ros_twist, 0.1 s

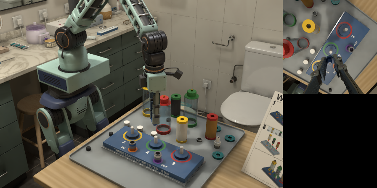R 568 -109 161, 0 1 -100, 76 -65 0, 22. Base. Camera 1167 -946 794, -55 70 -47, 79 61 -2

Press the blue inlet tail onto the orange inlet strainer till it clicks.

twist: {linear: {x: -0.107, y: -0.160, z: -0.053}, angular: {x: 0.00, y: 0.00, z: 0.00}}
gripper: {position: 0.013}
cmd_vel: {linear: {x: 0.000, y: 0.000}, angular: {z: 0.00}}
